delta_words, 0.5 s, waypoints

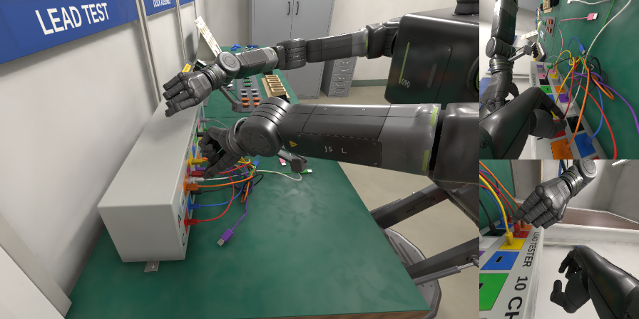R -177 237 532, -83 42 -37, 21 -37 -90, 6, tips 17 32 106, 18 62 108, 6 43 74, -10 40 66, -21 39 59. L -76 334 445, -64 77 -2, 3 0 -100, 0, tips 15 -38 125, 16 -55 126, 6 -44 74, -10 -41 66, -21 -39 59. Base. Camera 431, -1 56 83, 100 2 0

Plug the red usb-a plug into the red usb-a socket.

R right 0 close 1t500499500i500500500m500500500r500500500l500500500 L left 9 down 1t500488497i502513496m500500499r500500500l500500499
